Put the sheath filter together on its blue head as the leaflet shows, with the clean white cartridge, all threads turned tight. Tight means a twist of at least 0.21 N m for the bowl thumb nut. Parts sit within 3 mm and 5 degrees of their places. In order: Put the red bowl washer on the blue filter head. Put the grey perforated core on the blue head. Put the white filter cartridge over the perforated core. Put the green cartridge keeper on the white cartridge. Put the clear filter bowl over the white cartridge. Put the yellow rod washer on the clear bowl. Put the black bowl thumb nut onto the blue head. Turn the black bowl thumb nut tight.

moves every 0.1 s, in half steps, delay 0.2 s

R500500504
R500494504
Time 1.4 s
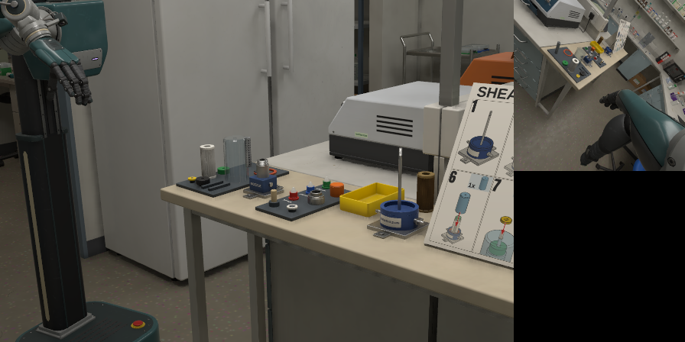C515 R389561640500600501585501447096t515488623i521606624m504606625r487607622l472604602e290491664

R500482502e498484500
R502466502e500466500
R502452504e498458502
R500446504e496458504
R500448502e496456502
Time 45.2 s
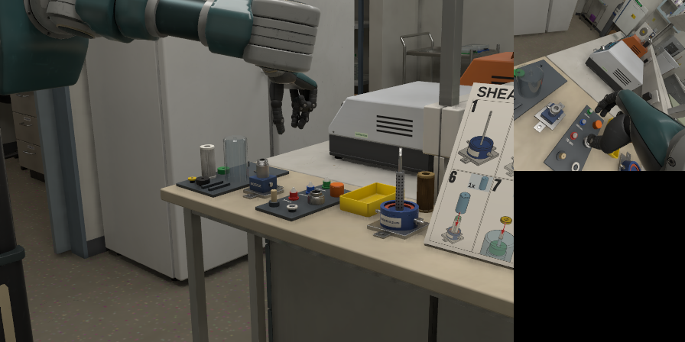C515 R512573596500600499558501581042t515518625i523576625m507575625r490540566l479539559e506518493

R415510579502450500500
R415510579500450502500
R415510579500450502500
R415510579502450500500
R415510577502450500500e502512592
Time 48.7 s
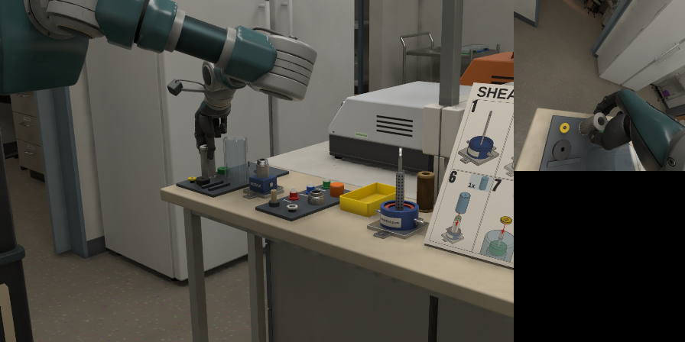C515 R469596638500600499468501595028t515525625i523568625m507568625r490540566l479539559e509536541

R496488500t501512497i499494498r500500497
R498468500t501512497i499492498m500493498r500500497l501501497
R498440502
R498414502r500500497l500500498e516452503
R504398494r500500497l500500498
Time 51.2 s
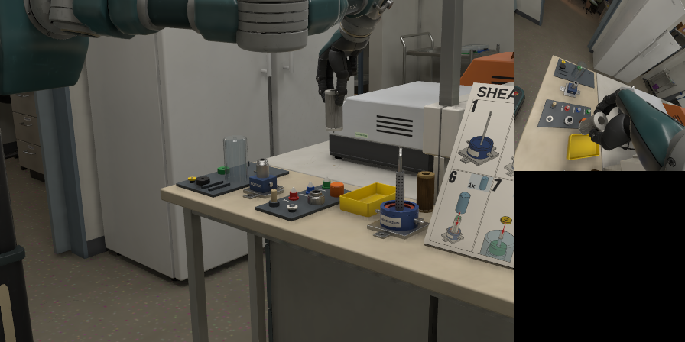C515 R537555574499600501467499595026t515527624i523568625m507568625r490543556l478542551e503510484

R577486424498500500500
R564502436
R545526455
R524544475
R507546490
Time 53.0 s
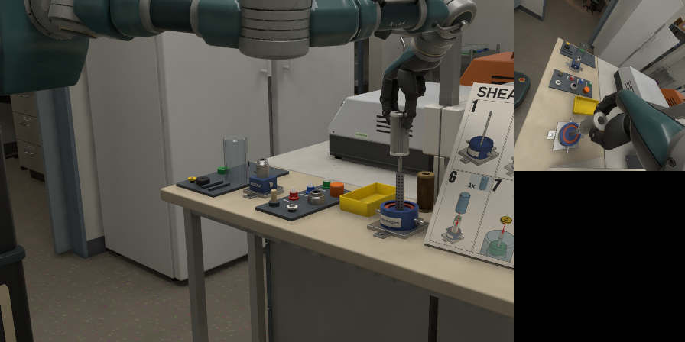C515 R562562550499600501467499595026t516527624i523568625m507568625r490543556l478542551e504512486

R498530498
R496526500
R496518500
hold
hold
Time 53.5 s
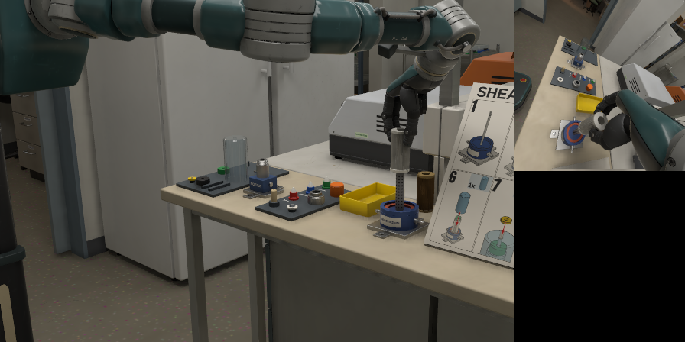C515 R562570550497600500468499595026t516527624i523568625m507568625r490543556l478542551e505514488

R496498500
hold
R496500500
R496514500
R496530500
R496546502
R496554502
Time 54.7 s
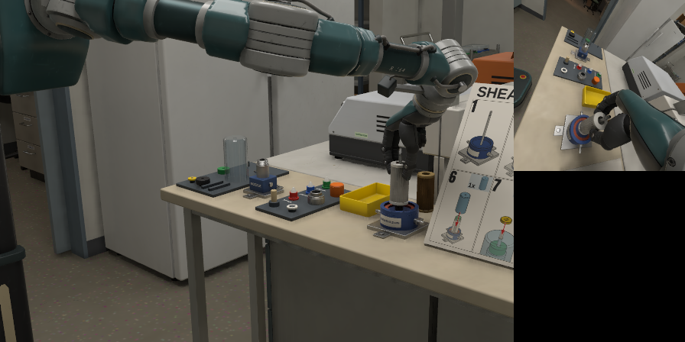C515 R562586550497600500468499595026t515527624i523568625m507568625r490543556l478542551e505519490

R496502500
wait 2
Rt500507498i500497499m500497499
Rt499500500i500500501m500500501
Rt500499500i500501500m500501500
R496498500500498500500t500499500i500502500m500502500
R496480500t500498500i500502500m500502500
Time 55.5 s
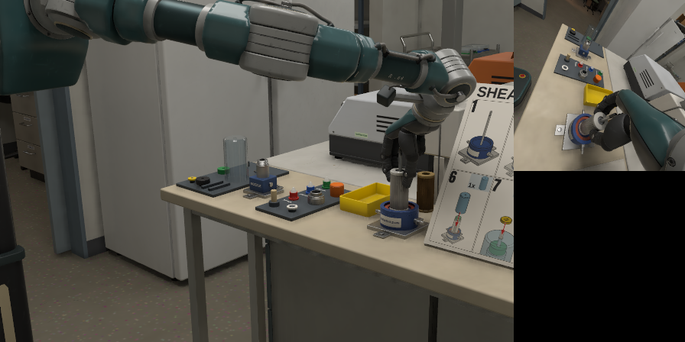C515 R562588550497600501468498595027t515526624i524569625m507568625r490543556l478542551e505520491

R498456500500500500500t500497500i500503500m500503500
R496426500t500496500i500504500m500504500e499474490
R494408506t500496500i500502500r500498503l500499501e499468490
R481402519500504498500i500501500r500498506l501498505e497468484
R466412536500508496500t500498500m500501500r500498505l501497505
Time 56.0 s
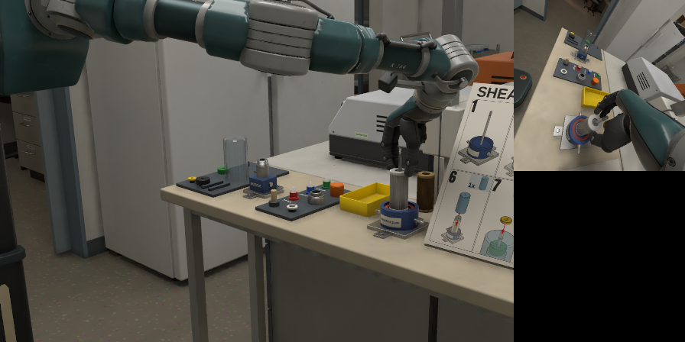C515 R562580550497600501467498594034t515523624i524573625m507572625r490543556l478542551e505517489

R447444555500510496500i500501500l501498505
R434476572500512494500m500501500r500500502l500500503
R427500582500514494500r500500502l500500503
R425508584500514494500r500500502
R423510582500514494500r500500502
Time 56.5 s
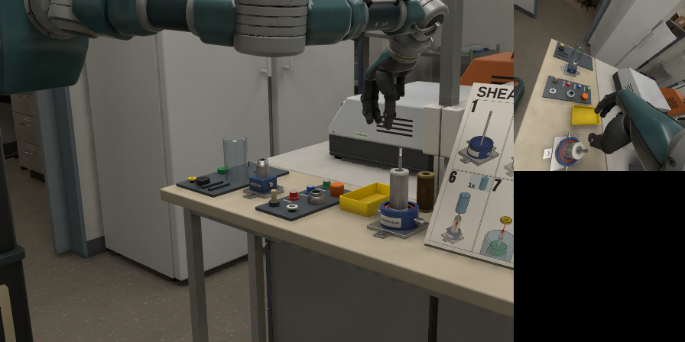C515 R552563561500600500474500596039t514520624i524574625m507574625r490540562l479539557e502511483

R423510582502514494500r500500502l500500501
R423510582502516494500r500500502e511504519
R423510582502516494500e516504529
R423508584502514494500e520510537
R423510584500514494500e523514545
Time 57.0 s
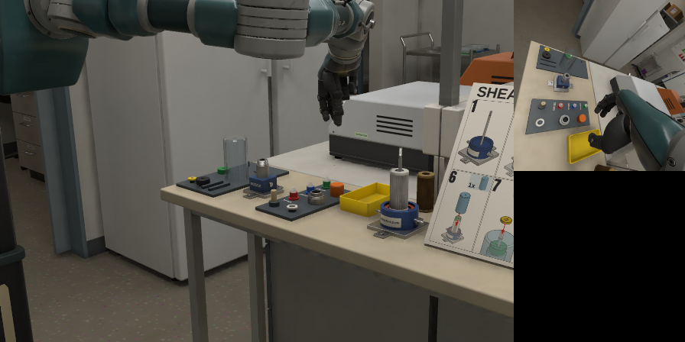C515 R533566583506600499487502599040t514520624i524574625m507574625r490540565l478539559e503512485

R423510582500514494500e525518556
R423510582500516494500e526518566
R423510582500516494500
R423510582502514494500
R423510582502514494500
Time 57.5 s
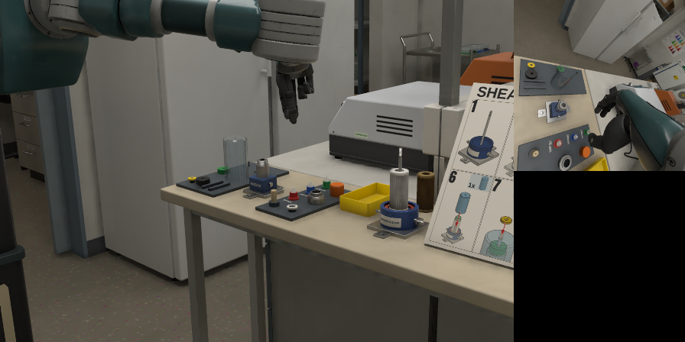C515 R514569604511599497501503600040t514520624i524574625m507574625r490540566l478539559e510516500

R423512582500516494500
R423512582500516494500e503530614
R425512582500514494500e495524616
R425510582500514494500e487522617
R425516578500514496500
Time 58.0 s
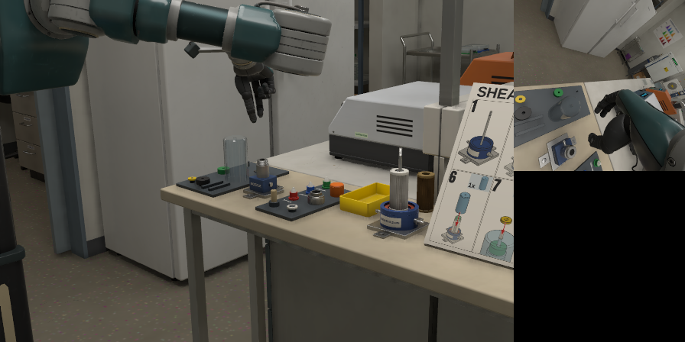C515 R495573626517598495515502599040t514520624i524574625m507574625r490540566l478539559e514525527

R434532568500514496500
R447554553500510496500
R468572530500506496500
R487578511500502498500e481536511
R496568500
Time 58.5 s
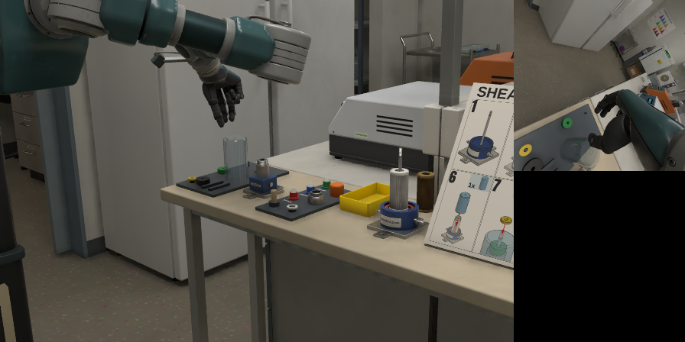C515 R478580645521598493527502596040t514520624i524574625m507574625r490540566l478539559e507533555

R496550500
R496526500
hold
hold
hold
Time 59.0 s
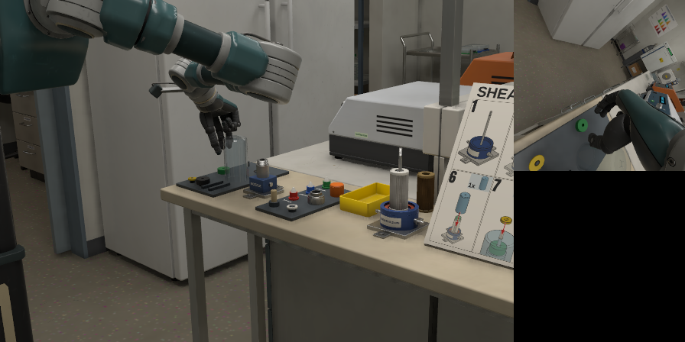C515 R476596647521597492528501596040t514520624i524574625m507574625r490540566l478539559e503540556

hold
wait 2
R498514500
R498530500
R496544500
R496548500
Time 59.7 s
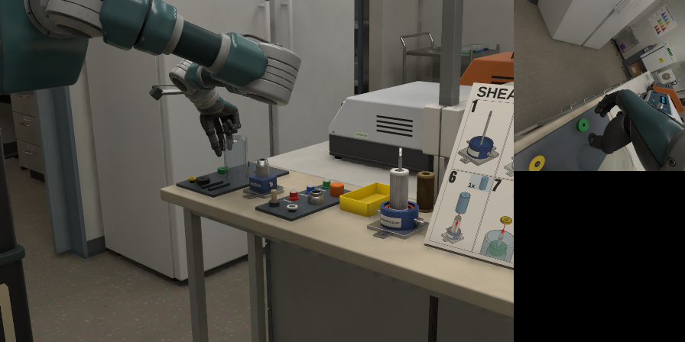C515 R477598647521597492528501596040t514520624i524574625m507574625r490540566l478539559e503541556

R496542500
R496530500e494510502
R498516500e500500502
hold
hold
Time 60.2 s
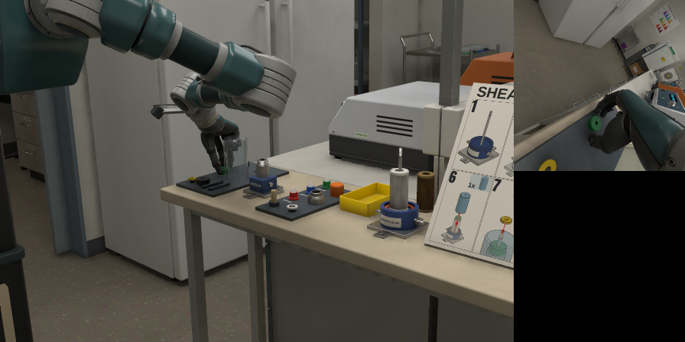C515 R477608647522597492528501596040t514520624i524574625m507574625r490540566l478539559e501546555

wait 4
Rt501505500i500495500m500495500
Rt501511500i500490500m500489500
R496500500t500511500i500488500m500489500
Rt500501500i500499500m499500500
Rt500505499i499499499m499499499r500500499l501500499
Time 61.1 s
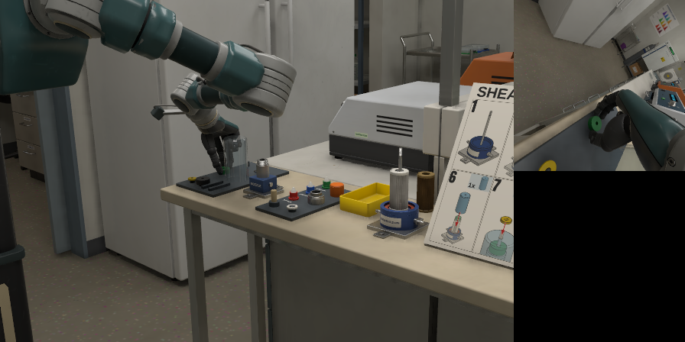C515 R477608647522597493528501596027t515526624i524570626m507567625r490540566l478539559e501545555

Rt501511497i499497499m500496498r500500497l501500497
Rt501512497i499494499
Rt501509498i500493499m500494499r500500497l501500497
R498490500t501510497i499492498m500494498r500500497l501501498
R498470500t501511497l501501498
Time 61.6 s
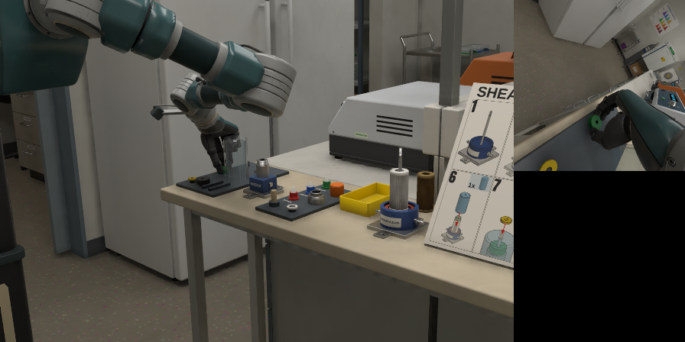C515 R477608647522597493528501596022t515530624i523568625m506566625r490540563l479539557e501545555

R498440502t501512497i499492498m500493498r500500497l500500498
R498414502t501510498i500493499m499495499l500500498
R500400498t500508498i500495499m499496499r500501497l500500498e522450505
R504392494t501510498i499495499l500501498e524444501
R517398481t501511497i499494498m500496498r500501498e527446484
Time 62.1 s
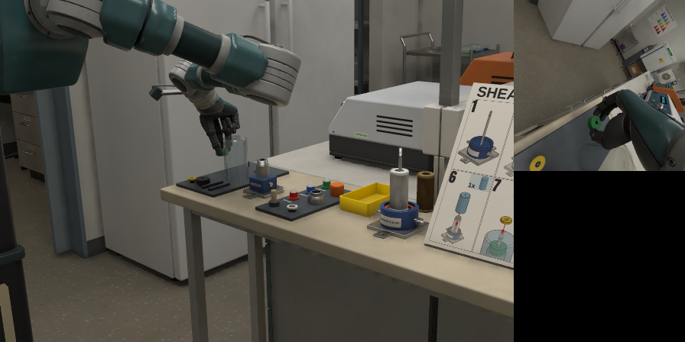C515 R477594647521597493528501596021t515529624i524566625m506565625r490540559l479540553e503541556

R535416458t501512497i499493498m500495498r500501498l500501499e531454454
R554440437t501513496l500501499e533462424
R565466424r499501499e528472403
R569484418r499502499e520476393
R569490418t501508498i499495499m500497499e513478387
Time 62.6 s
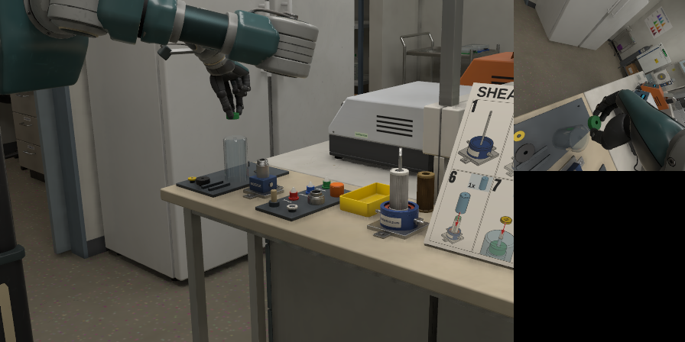C515 R486572636521597493528501596021t515530624i524566625m506565625r490541556l478541551e511528547

R569490418500500498500e505474386
R569492418
R571492418
R571492416
R569492416
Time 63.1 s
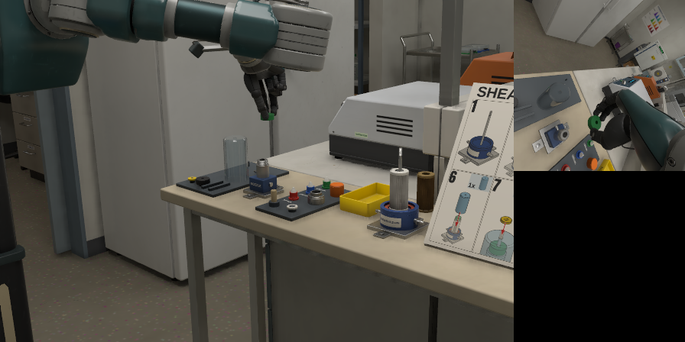C515 R505570614521597493528501596021t515529624i524567625m506565625r490543556l478542551e513521517

R569490418
R571490418
R571490418
R571490418
R571490418
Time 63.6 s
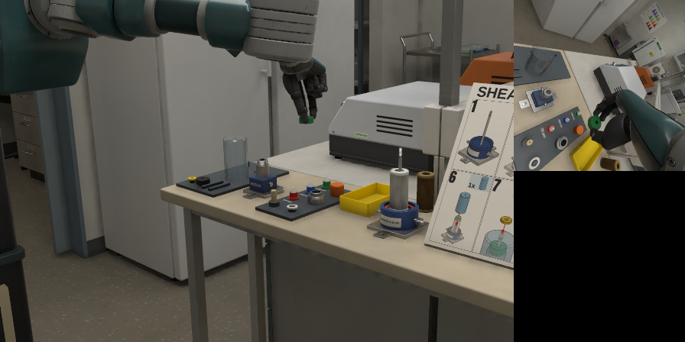C515 R525567592521598494528500596021t515529624i524567625m506565625r490543556l478542551e506515491

R569492416
R569492416t501510497i499493498m500495498
R571490416t501508498i499494498m500496498
R571490418
R569490420t502510498
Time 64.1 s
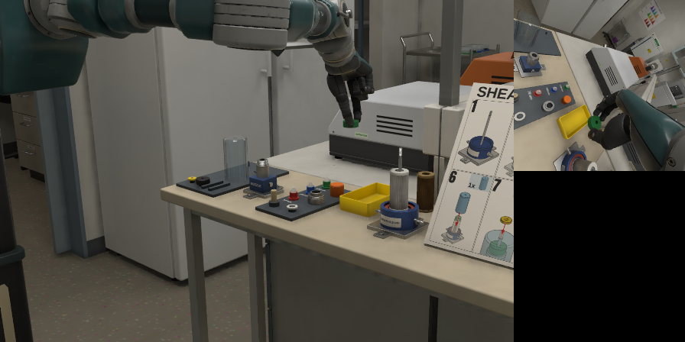C515 R544565569520598494528500596021t515529624i524567625m506565625r490543556l478542551e497509475

R565494422498500500500t502512497i499493499m500496499
R548506439t502513497m500495499
R524524469i499492498
R505526490t501511497
R498514500t501509498i499493498m500496499
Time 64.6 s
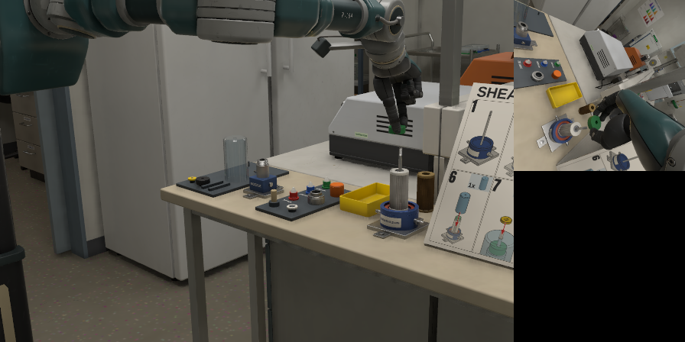C515 R561565550520598495528500596021t515530624i524567626m506564625r490543556l478542551e492506470

hold
hold
Ri499494499
hold
hold
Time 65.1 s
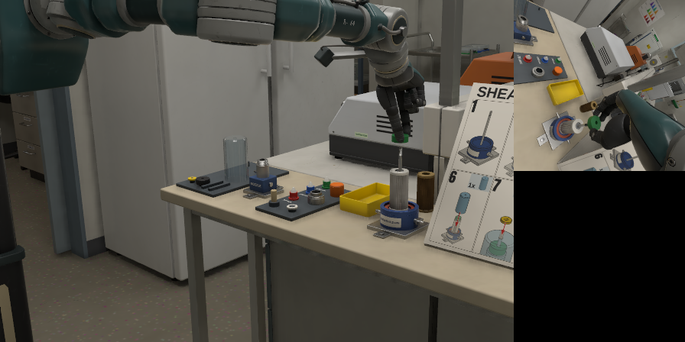C515 R562568550520598494528500596021t515529624i524566625m506564625r490543556l478542551e492506470

hold
R496508500496500498500
R498518500494500498500
R498526502496500498500
R498528502
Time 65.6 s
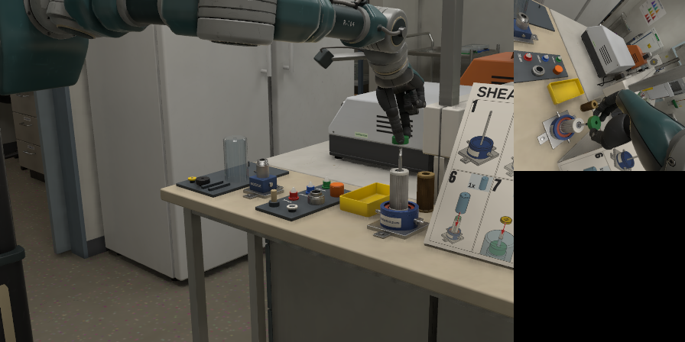C515 R562570550521598492528502596021t515529624i524566626m506564625r490543556l478542551e492507470

R496538500
R496546500
R496538500
R496526500
R496510502
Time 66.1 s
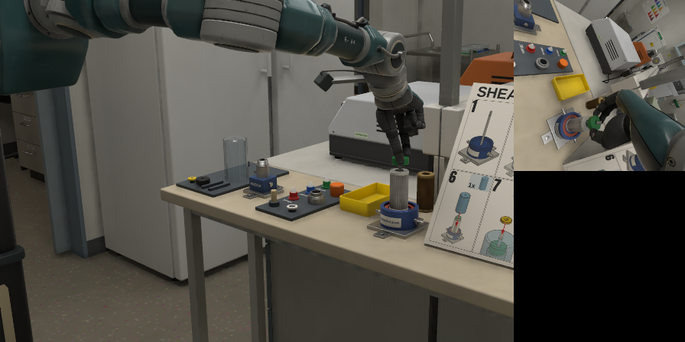C515 R562580550521597491528502596021t515529624i524566626m506564625r490543556l478542551e494508472

hold
Rt501511497i499493498
Rt501513496m500495498
Rt501510497i499494498m500496498
Rt500503500i500498500m500499500
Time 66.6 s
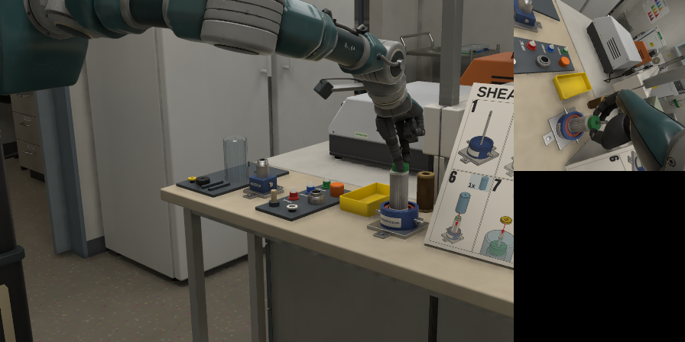C515 R562582550522597492528502596021t515529624i524566626m506564625r490543556l478542551e494509472

Rt500499500i500501500m500501500
Rt500499500i500502500m500502500
R496498500t500499500i500503500m500503500
R496480502t500498500i500503500m500503500
R496460504t500495500i500505500m500506500r500499501l500499501
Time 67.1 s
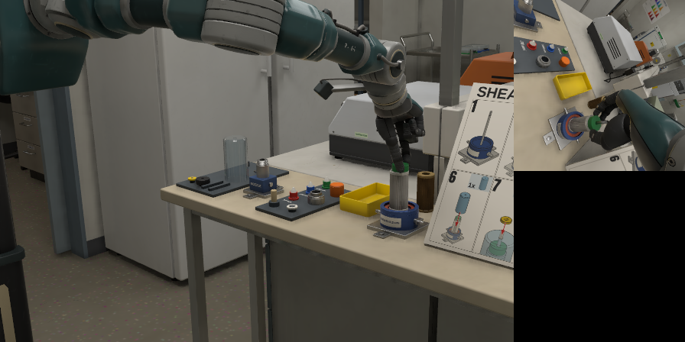C515 R562582550521597491528502596025t515527624i524568625m506565625r490543556l478542551e494509472

R487446511500500500500t500490500i500509500m500511500r500499502l500500503
R472446524500500502500t500486500i500513500m500515500r500498506l500499503
R451466549502500504500t500485500i500513500m500514500r500499504l501498506
R434490570502500506500t500490500
R425502582502500506500r500498503l500500503
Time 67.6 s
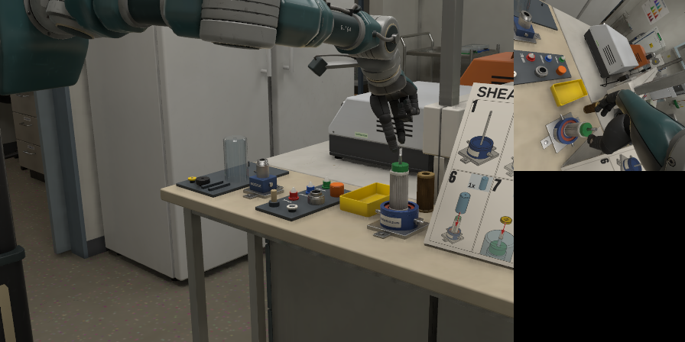C515 R558572553520598492528502596050t515515625i524580626m506580625r490541560l478541554e493508471

R423504582504500506500r500498503l500500502e523506523
R421504579504500506500r500499503
R421500579504500506500
R421504579502500506500r500501501l501500501
R423502582504500506500r500501501
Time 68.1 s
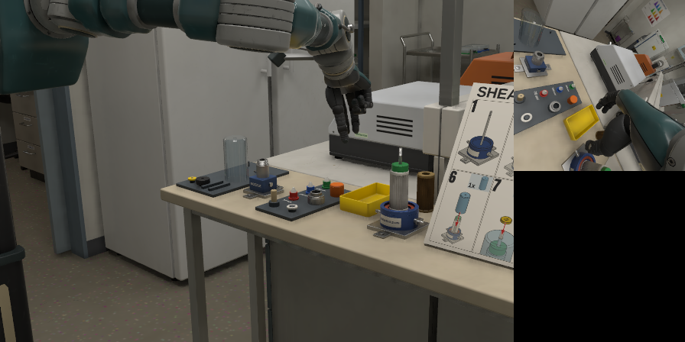C515 R539572574515599493528502596064t515507625i524586626m506586625r490539564l478539559e498509477

R423504582504500506500r500501501
R423504580504500506500e531518558
R421504577502500506500r500500501e530518564
R421502579502500506500e530518570
R423502580504500506500e526522576
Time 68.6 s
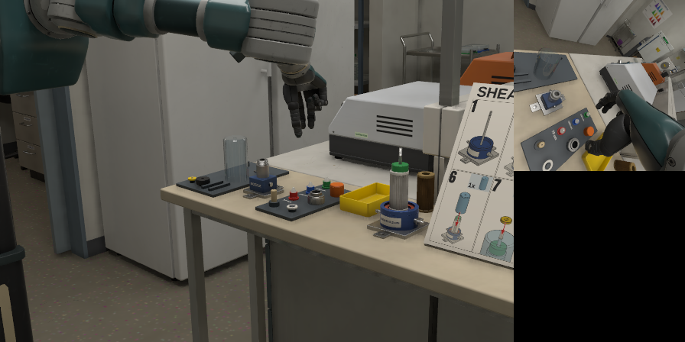C515 R519574596510599496528502596064t515507625i524586626m506586625r490540565l479539560e506515491

R423502580504498506500e519530579
R423502580504498506500e515532583
R423502580504500506500e511530589
R425502576504500506500e507524589
R430502570502500506500e503520580
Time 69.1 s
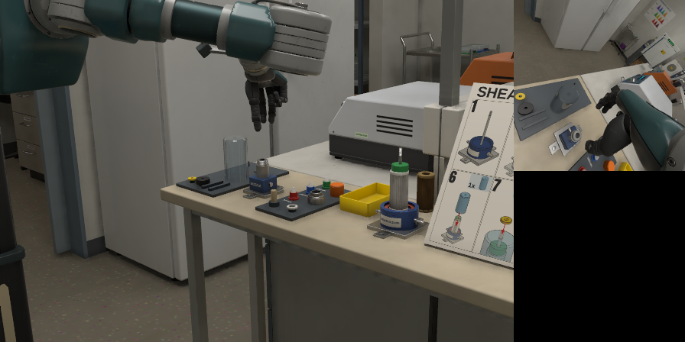C515 R499574617504600498527501596064t515507625i524586626m506586625r490540566l479539560e512522512

R447502553502500504500
R462502536502500504500
R479500517
R492498506
hold
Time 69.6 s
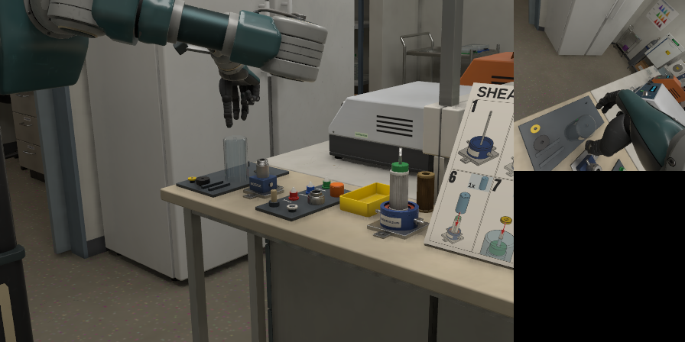C515 R485575632499600499527501596064t515507625i524586626m506586625r490540566l479539560e513527532

hold
hold
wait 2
R498514500
R498532500
R496544500
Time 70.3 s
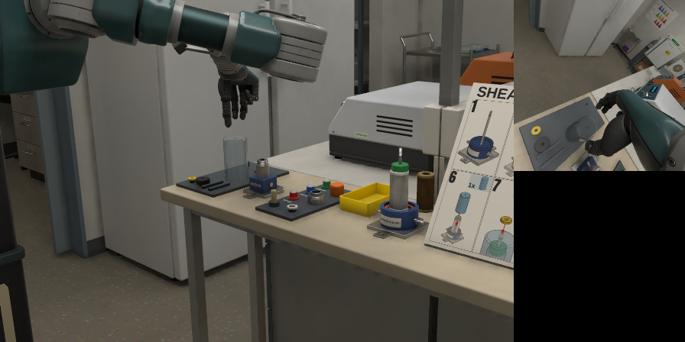C515 R485575632499600499527501596064t515507625i524586626m506586625r490540566l479539560e513528533

R496548500
R498542500
R496532500
R496516500500500498500
hold
